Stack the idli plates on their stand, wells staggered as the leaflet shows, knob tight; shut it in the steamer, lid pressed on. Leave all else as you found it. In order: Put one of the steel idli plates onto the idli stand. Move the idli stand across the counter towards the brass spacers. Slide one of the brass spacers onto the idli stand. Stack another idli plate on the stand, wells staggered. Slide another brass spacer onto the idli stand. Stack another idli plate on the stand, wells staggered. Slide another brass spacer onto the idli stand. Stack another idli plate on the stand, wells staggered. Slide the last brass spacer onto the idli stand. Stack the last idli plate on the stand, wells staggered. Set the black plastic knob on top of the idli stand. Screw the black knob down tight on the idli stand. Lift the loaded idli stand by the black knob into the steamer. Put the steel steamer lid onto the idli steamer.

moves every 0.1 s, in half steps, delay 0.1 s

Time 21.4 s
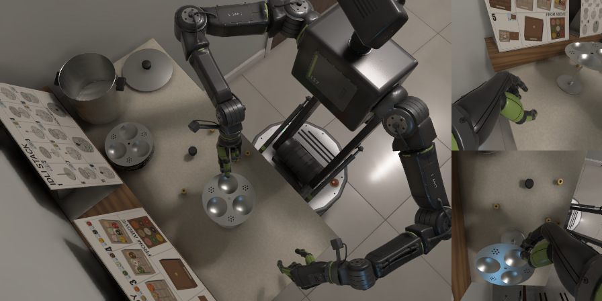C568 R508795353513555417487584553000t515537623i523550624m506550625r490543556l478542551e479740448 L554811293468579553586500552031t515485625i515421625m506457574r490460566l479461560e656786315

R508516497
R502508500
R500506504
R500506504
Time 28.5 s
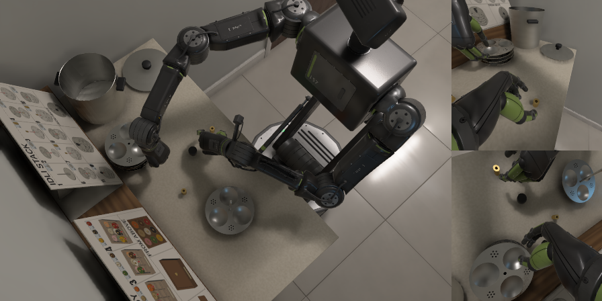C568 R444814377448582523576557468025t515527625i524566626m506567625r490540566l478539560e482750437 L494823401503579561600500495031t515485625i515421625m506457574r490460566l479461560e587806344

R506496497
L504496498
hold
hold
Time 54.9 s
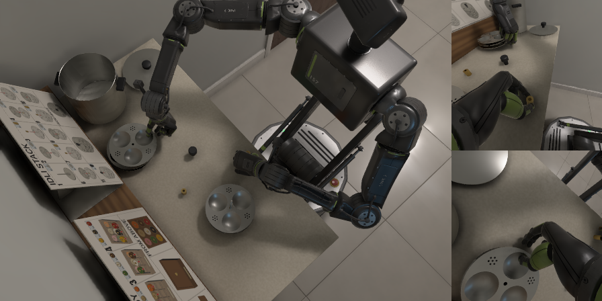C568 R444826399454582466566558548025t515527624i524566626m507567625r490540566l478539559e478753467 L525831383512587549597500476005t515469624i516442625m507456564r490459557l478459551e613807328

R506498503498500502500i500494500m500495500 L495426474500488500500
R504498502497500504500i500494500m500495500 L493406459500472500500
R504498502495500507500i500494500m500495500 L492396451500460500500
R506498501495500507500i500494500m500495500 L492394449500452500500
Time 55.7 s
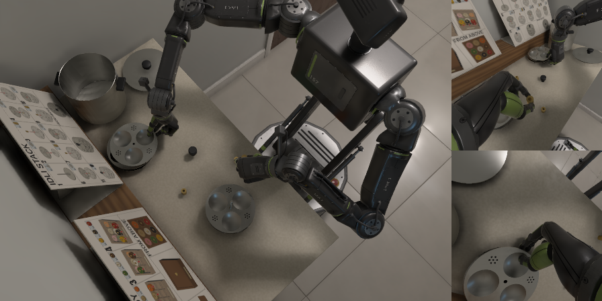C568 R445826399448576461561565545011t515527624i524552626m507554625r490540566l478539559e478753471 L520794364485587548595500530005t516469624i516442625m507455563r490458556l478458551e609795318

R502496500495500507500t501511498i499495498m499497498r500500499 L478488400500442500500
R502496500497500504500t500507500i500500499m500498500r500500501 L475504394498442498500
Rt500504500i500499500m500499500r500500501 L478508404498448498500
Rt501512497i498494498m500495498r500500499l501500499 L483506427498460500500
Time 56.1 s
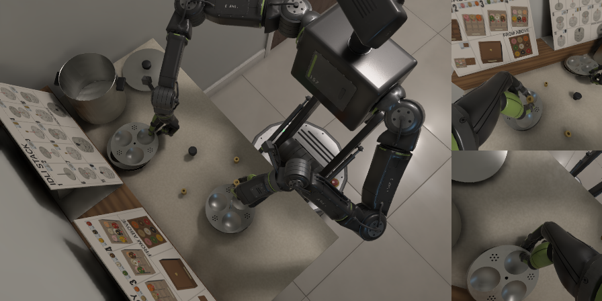C568 R445826399444572459558569543002t515533624i523548625m506551625r490540566l478539559e478753474 L513792341467587537574499567005t516469624i516442625m507455563r490458556l478458551e609793317

R502482502498500502500t503523491i496488495m499490494r500500497l501500497 L491504455498474500500
R502456502t503527487i496486493m498488492 L496502482
R502438500497500504500t503525488i496486493m499491494r500500497e499470510
R504436500497500504500t504527488i497484492m498489495r500500497l500500498e499470510
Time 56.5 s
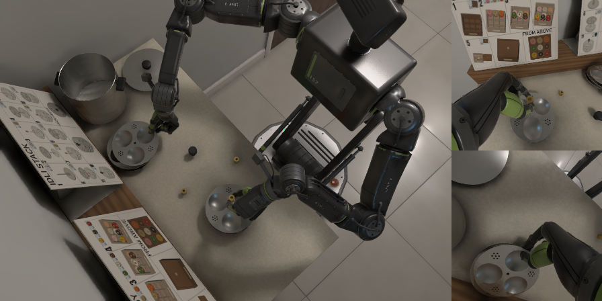C568 R445820399443571458557570542000t515536623i521547625m508548623r490540564l479540557e479752475 L511793333461587531562500578005t516469624i516442625m507455563r490458556l478458551e608793317

R504450500l500500498
R502474500i495486493r500500497l500501498
Rr500500497l500501498
hold
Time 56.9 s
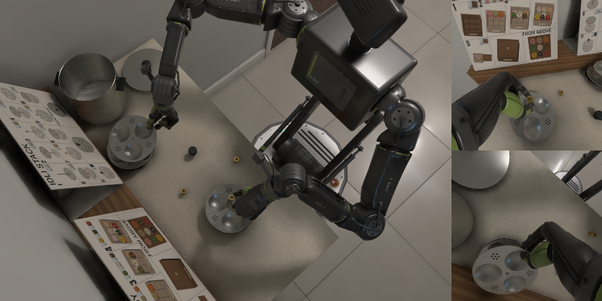C568 R445812399442570457556572541000t515536623i523546624m504547623r490540560l479540554e479747477 L511793333461587531562500578005t516469624i516442625m507455563r490458556l478458551e608793317

Rr500501497l500501498
L504500500
L504506498
L504510498
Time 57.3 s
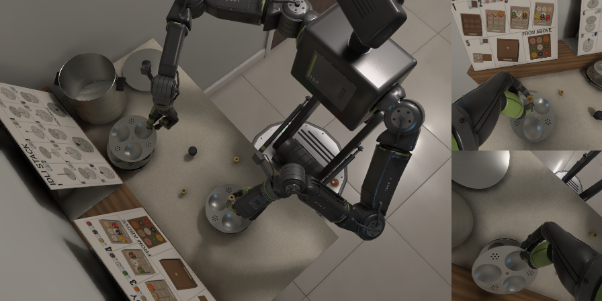C568 R445812399442570458556572541000t515536623i524546624m504547623r490540557l478541552e479747477 L511793333461587531563500578005t516469624i516442625m507455563r490458556l478458551e608793317

Rr500501499l500501499 L504510498
L504508500
L502508500
Rt503527488i494486493m500490494r499502499 L502508500
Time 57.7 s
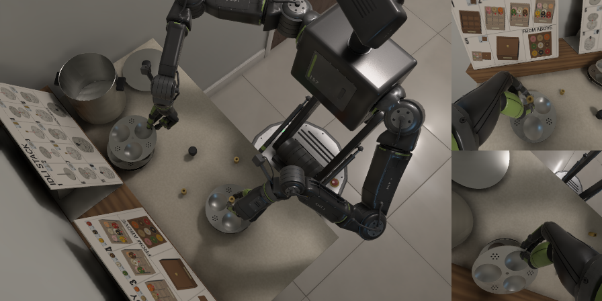C568 R445812399442570458556572541000t515536623i524546624m504547623r490541556l478542551e479747477 L511796332461587531563500578005t516469624i516442625m507455563r490458556l478458551e609794317

L502508502
L504506502
hold
hold
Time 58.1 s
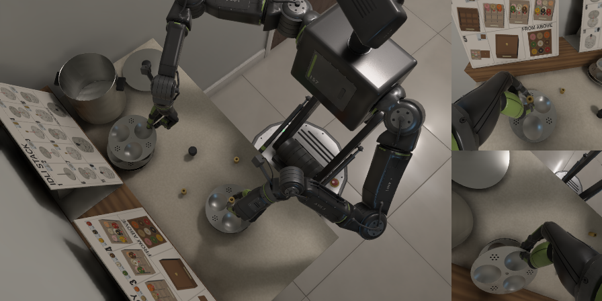C568 R445812399442570458556572541000t515536623i524546624m507547624r490543556l478542551e479747477 L511798333461587531563500578005t516469624i516442625m507455563r490458556l478458551e610795318

Lt500488497m500500499r500499500
hold
L502508500
L502528500
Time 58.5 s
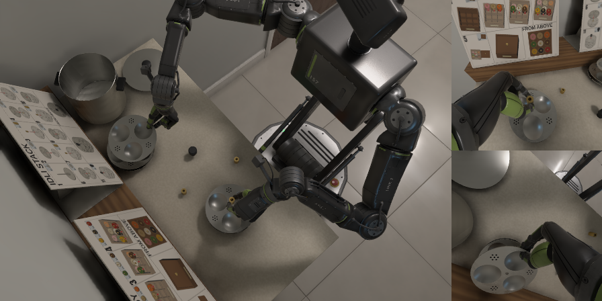C568 R445812399442570458556572541000t516536623i524546624m507547624r490543556l478542551e479747477 L511798332461587531563500578005t515469624i516442625m507455563r490457556l478458551e610795318

L504548500
L504564500
L504566500
L504552500
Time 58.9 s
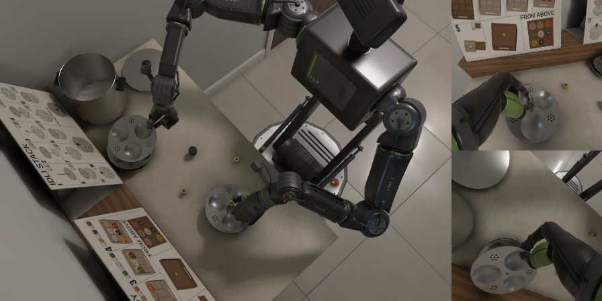C568 R445812399442570458556572541000t516536623i524546624m507547624r490543556l478542551e479747477 L511810332462587531563500578005t515469624i516441625m507455562r490457556l478458551e614799320

L502534500
L502522500
L502512500
hold
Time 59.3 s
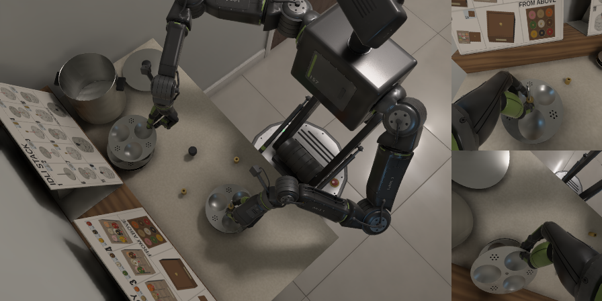C568 R445812399442570458557572541000t516536623i524546624m507547624r490543556l478542551e479747477 L511817332461587531563500578005t515469624i516441625m507455562r490457556l478458551e617802323

hold
hold
R523488489496492502500t502525489i495488494 L504496500t501494498i501505498
R544476477494484503500t502524490i495489494m498491494 Lt500501500i500501500
R560468466494476501500t502523491i496489495m498492495 L504494500t500502500i500498500
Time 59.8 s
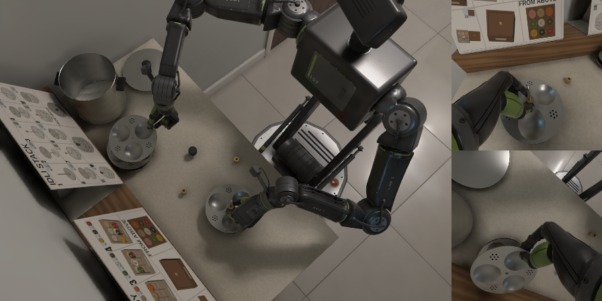C568 R447811398443569455555572542000t516536623i524546624m507547624r490543556l478542551e479747477 L511817332461587531563500578006t515469624i516441625m507455562r490457556l478458551e617803323

R570464459492470499500t502522491 L507492495t500504500i500496500e505492491
R575462455490468499500t502521492 L522480483t500510500i499488500m500500502r500501502l500501501
R575462453492470501500i501486494 L537464473t500516500i499481500m500503504r500501504l500500503
R575462453492470501500m502495497 L548436464t500512500i499485500m500500506l500501504
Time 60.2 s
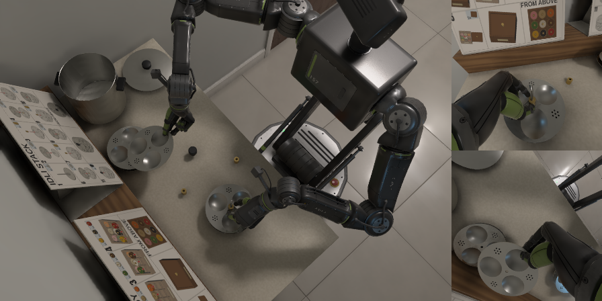C568 R461804389454566441546575548000t514536624i517548625m503545622r490543556l478542551e479745477 L513815331461587531562500578013t515474624i516436626m507455563r490458557l478458551e619801321

R573462451492468499500 L555416455t500506500m500500506r500501507l501503504
R570466449492468499500t501521492i497490496 L566426446m500500506r500501505l501502505
R570472449492468499500i497492497e497486462 L575450439m500500505r500501505
R572480447494468501500 L586474431m500500504r500500502
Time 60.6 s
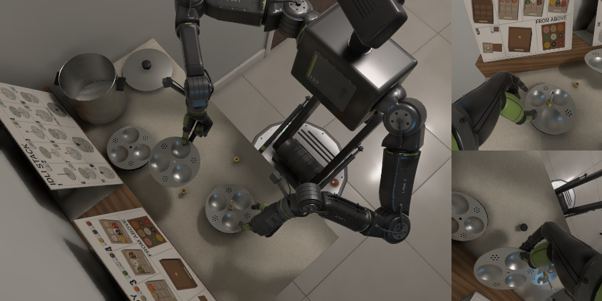C568 R478796378469562428534578553000t515535624i523545624m506547623r490543556l478542551e478743471 L525801321461587531562500578031t515485625i515421626m507456570r490459564l478461556e628793314

R572488445496468500500 L592490426l500500502
R572498443498468500500 L596496424r500500501e615440498
R569506441498466500500 L592498426500500502500
R569508441498466498500 L573496439
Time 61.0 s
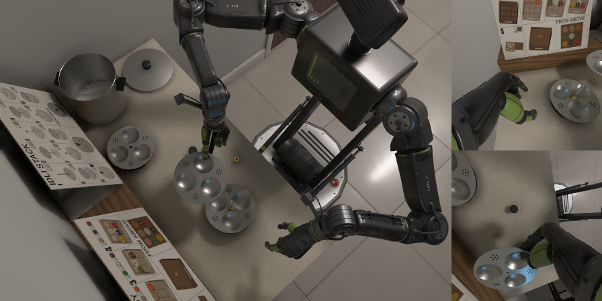C568 R494794366488560421520579558000t515535624i525545624m506547623r490543556l478542551e478742459 L544798305462587531563500578031t515485625i515421626m507456574r490459566l478461560e652782312

R567508441498468498500 L552496460
R555506453500474500500 L526498481
R538504467500482500500 L507498495
R518500486498490500500
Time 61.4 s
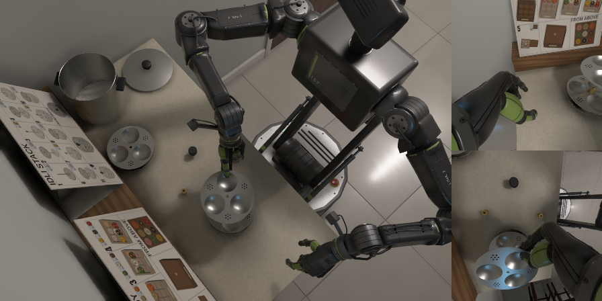C568 R510796353507560420506579561000t515535624i525545624m506547623r490543556l478542551e480743444 L556798295461586531563500578031t515485625i515421626m507456574r490460566l478461560e665772313

hold
R500496504
hold
hold
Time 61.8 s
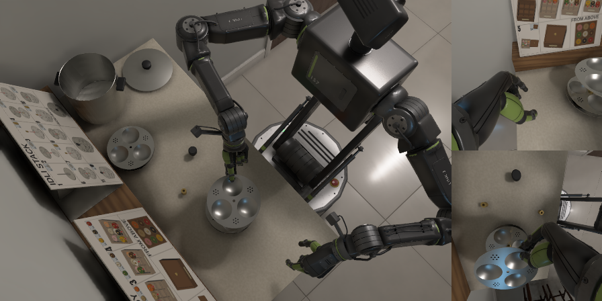C568 R512796351510560421503580560000t515535624i525545624m506547623r490543556l478542551e480744442 L556798295461587531563500578031t515485625i515421626m507456574r490460566l478461560e665772313

R500498502
R498498504 L500500504
R497500506 L499500506
hold
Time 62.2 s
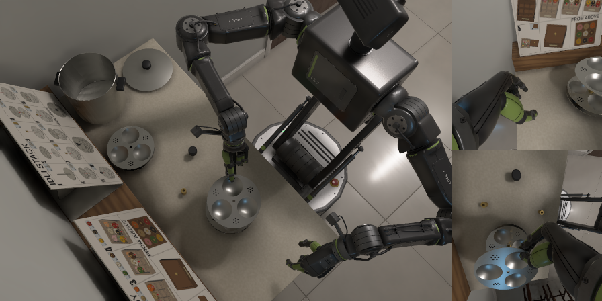C568 R512796351510560420503580560000t515535624i525545624m506547623r490543556l478542551e480744442 L556798295461587531563500578031t515485625i515421626m507456574r490460566l478461560e665772313

R500498504
hold
hold
R495506505t502521492i495491496
R491514507
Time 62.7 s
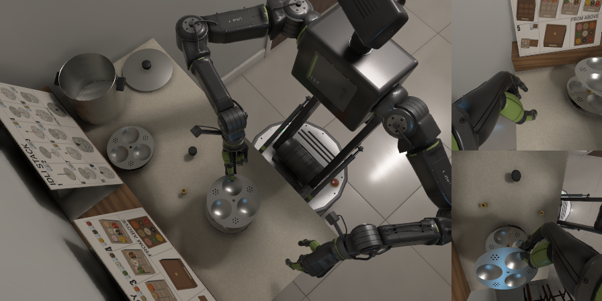C568 R512796351510560420503580560000t515535624i525545624m506547623r490543556l478542551e480744442 L556798295461587531563500578031t515485625i515421626m507456574r490460566l478461560e665772313

R493514507
R497510504
R498508504
R500508504
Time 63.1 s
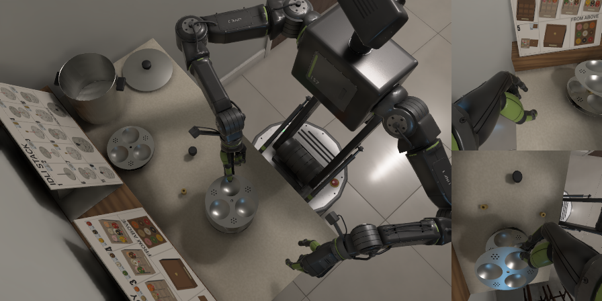C568 R510800351510560420503580560000t515535624i523546624m506547623r490543556l478542551e480746443 L556798295461587531563500578031t515485625i515421626m507456574r490460566l478461560e665772313

R500510504
R500510502e502500496
R500506502
hold
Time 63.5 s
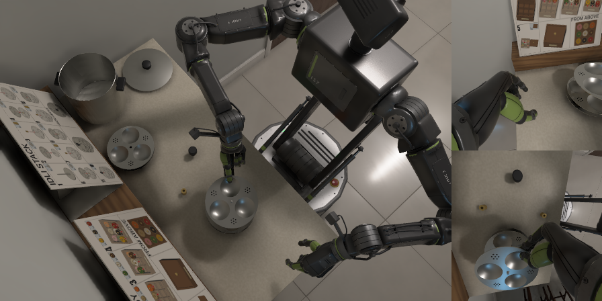C568 R510802351510560420503580560000t515535624i523546624m506547623r490543556l478542551e480747443 L556798295461587531563500578031t515485625i515421626m507456574r490460566l478461560e665773313

hold
hold
hold
R502520504500502500500
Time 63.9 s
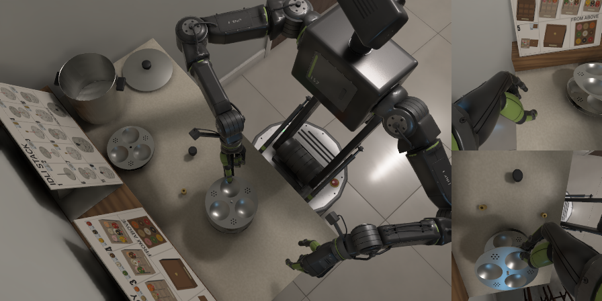C568 R510803351510560420503580560000t515535624i523546624m506547623r490543556l478542551e480746443 L556798295461587531563500578031t515485625i515421626m507456574r490460566l478461560e665773313

R502542504498502502500
R502550502497502504500
R504548502497504504500
R504536503
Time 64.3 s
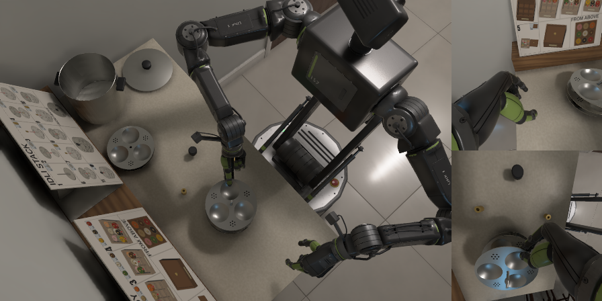C568 R511812351508559420503580559000t515535624i523546624m506547623r490543556l478542551e480750442 L556798295461587531563500578031t515485625i515421626m507456574r490460566l478461560e665773313

R502522504498502502500
R500510502i497492496
hold
hold
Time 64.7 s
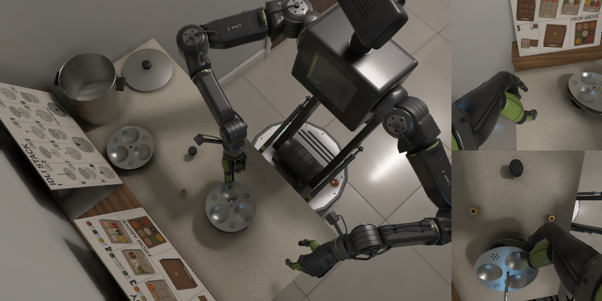C568 R511816351506559419503581559000t515535624i522546624m506547623r490543556l478542551e481754442 L556798295461587531563500578031t515485625i515421626m507456574r490460566l478461560e665773313

hold
Rt501511497i499495498m499496498
R500496502t500499500i500499500m500499500
R500494502t500498500i500501500m500502500
